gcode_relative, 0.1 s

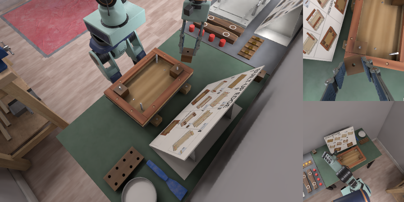R 475 38 179, 16 -30 -94, -91 -42 -1, 47. Base. Camera 734 -465 706, -35 34 -87, 75 66 -5

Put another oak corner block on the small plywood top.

G91 G1 X-21.7 Y-10.1 Z4.7 A0.1 B0.2 C-4.0 S37.1
